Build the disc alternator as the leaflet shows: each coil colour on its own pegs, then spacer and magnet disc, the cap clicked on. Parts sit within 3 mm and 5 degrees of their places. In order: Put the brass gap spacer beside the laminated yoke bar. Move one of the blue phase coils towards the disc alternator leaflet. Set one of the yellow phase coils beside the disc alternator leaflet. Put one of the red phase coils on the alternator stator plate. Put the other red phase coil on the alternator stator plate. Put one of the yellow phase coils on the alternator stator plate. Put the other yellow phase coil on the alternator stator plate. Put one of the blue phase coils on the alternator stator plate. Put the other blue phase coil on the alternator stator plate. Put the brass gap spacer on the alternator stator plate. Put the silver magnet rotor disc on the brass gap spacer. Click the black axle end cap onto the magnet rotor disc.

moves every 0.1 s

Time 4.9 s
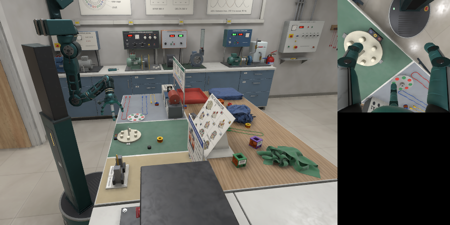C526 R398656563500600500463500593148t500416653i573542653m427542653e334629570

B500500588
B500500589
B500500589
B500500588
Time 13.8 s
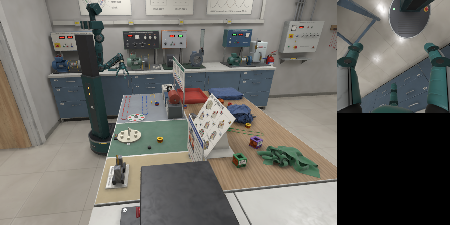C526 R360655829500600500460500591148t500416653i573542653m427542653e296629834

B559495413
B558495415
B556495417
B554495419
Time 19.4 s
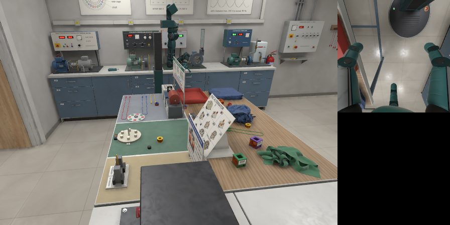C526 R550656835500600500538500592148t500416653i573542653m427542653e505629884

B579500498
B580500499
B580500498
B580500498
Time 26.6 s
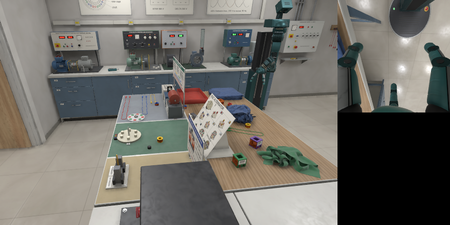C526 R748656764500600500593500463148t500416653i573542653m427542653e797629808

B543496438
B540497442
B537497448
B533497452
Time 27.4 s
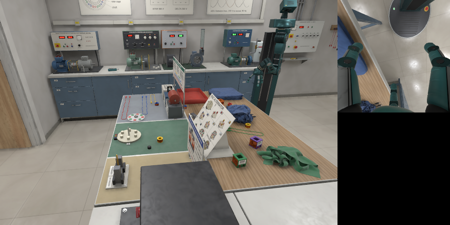C526 R733656751500600500578500437148t500416653i573542653m427542653e793629778

B515499482
B511499487
B507499491
hold
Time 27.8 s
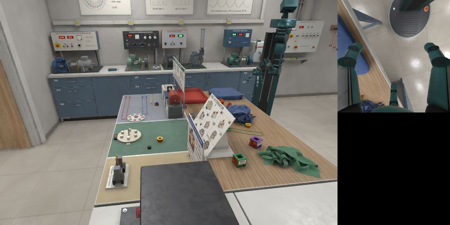C526 R731656749500600500576500435148t500416653i573542653m427542653e791629772

B505499498
B513499497
R500500499 B525499498
B536499503
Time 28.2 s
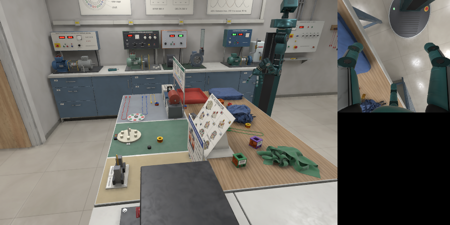C526 R729655745500600499574500433148t500416653i573542653m427542653e790629767

B546500507
B554500508
B560501507
B565501505
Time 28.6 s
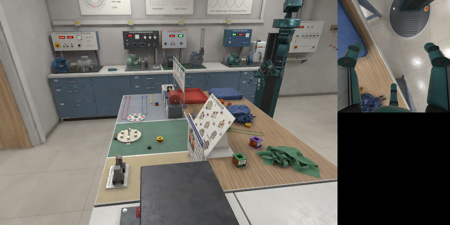C526 R724656721500600500574500433148t500416653i573542653m427542653e785629746

B569501504
B571501502
B570502501
B568502500
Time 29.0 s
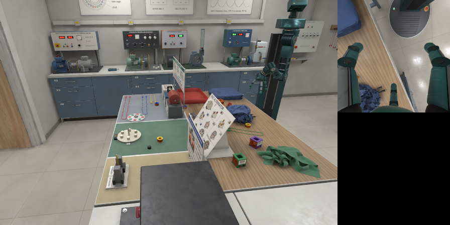C526 R718656692500600500574500433148t500416653i573542653m427542653e779629718

B564502498
B557502497
B549502496
B541501495
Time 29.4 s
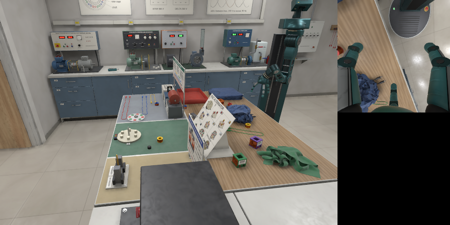C526 R713656670500600500574500432148t500416653i573542653m427542653e774629694

B531501495
B520501497
B509501498
hold
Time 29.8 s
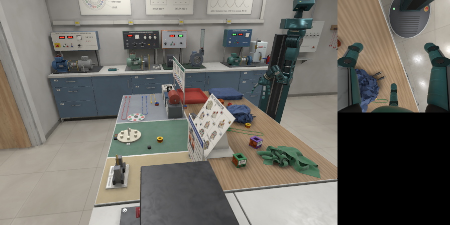C526 R711656663500600500573500432148t500416653i573542653m427542653e772629685

hold
hold
hold
hold
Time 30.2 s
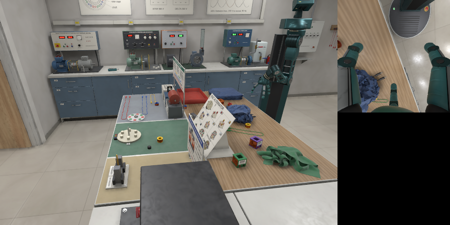C526 R711656664500600500573500432148t500416653i573542653m427542653e772629685

hold
hold
hold
R491503500500503500500t500502500i498499500m502499500 B500500500
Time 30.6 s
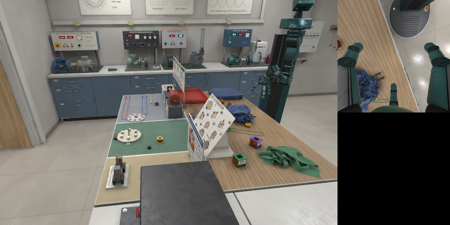C526 R711656664500600500573500432148t500416653i573542653m427542653e772629685

R480506499500506500500t500508500i493496500m507496500
R467510498500510500500t500512500i490494500m510494500
R459513497500513500500t500511500i490494500m510495500
R453515497500515500500t500508500i491495500m509495500
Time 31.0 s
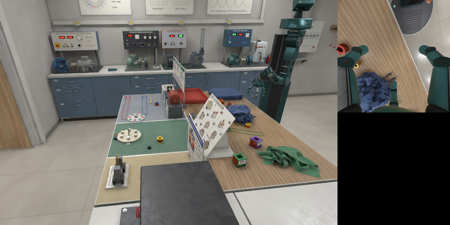C526 R697660663500600500561499421126t500429653i561535653m438536653e762629679

R450515497500515500500t500505500i491495500m509495500
R448515498500516501500t500505500i491495500m509495500
R448515497500516501500t500506500i491495500m509495500
R448514497501516501500t500507500i490494500m510495500
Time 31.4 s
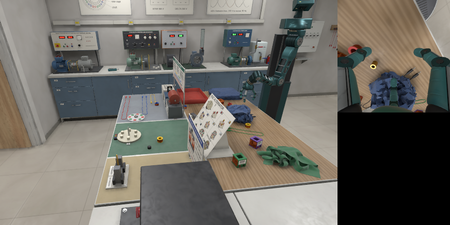C526 R675667662501600499542499409104t500436653i551529653m449529653e744626671

R448513497501516501500t500508500i490494500m510494500
R451513497500516501500t500508500i490494500m510494500
R456513498500514500500t500508500i490494500m510494500
R467512499500510500500t500508500i490494500m510494500
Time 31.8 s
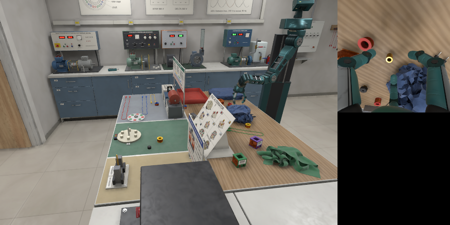C526 R655672661501600500521500402079t500446653i539522653m461522653e723617666

R477509499500507501500t500508500i489494500m511494500
R489506499500504501500t500511500i490494500m510494500
Rt500512500i495497500m505497500
Rt500512500i496498500m504498500
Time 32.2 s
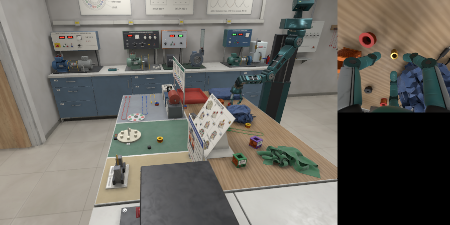C526 R651674660500600500516500401055t500459653i529517653m471517653e716612664

Rt500502499i497498499m503498499
Rt500506498i490494497m511494497
Rt500504500i500500499m501500500
Ri502501501
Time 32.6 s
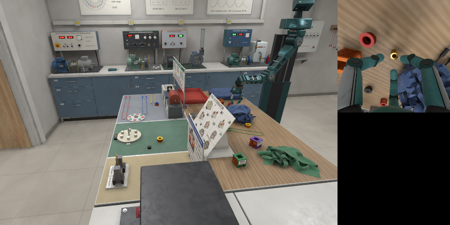C526 R651674660500600500517500401043t500466652i524514651m476514652e716612664

Rt500503501
Ri502501501
hold
hold
R501511500t500503500i497498500m503498500
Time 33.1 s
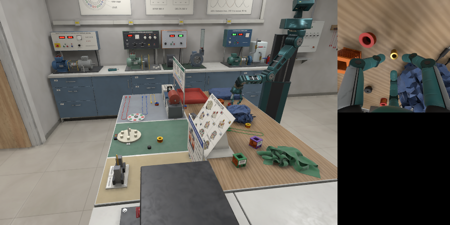C526 R651675660500600500517500401046t500468653i527515653m473515653e716613664

R502521500t500506500i495497500m505497500
R502525500
R500521500t500506500i495497500m505497500
R500515500t500506500i495497500m505497500
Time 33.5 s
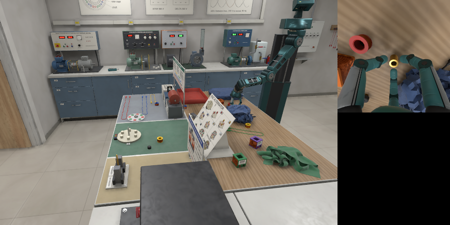C526 R651684660500600500517500401032t500476653i521512653m479512653e715612664

R500508500t500505500i495497500m505497500
Rt500506500i495497500m505497500
Rt500505500i495497500m505497500
R500500500t500505500i495497500m505497500
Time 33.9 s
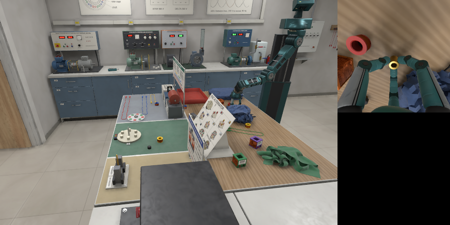C526 R651686660500600500517500401021t500482653i517510653m483510653e715611663

Rt500504498i494497497m506497497
Rt500512494i484491491m516491491
Rt500519489i475486483m525486483
Rt500521488i473485481m527485481
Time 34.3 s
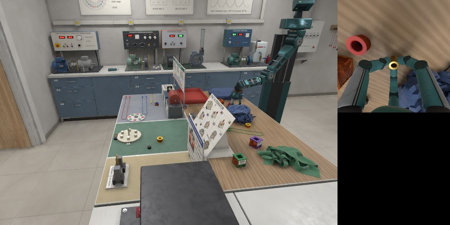C526 R651686660500600500517500401018t500483652i515509652m485509652e715611663

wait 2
R500499500i474485482
R500496500
R501490499
R503483499500499500500
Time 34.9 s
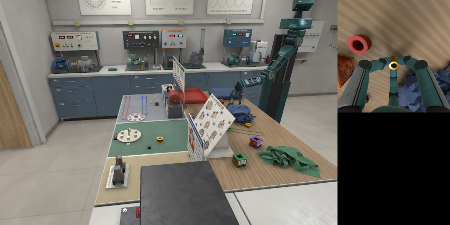C526 R651684660500600500517500401018t500484652i515509652m485509652e715612664

R512479495500494500500
R522478491500489500500
R531480487500485500500
R534482486500483500500
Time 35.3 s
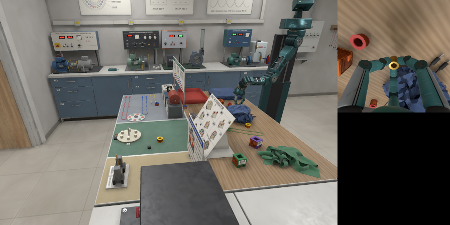C526 R659675657500600500530500405018t500484652i515509652m485509652e726619665

R535482485500482499500
R534481485500482499500
R534481485500482500500
R534481485500483500500
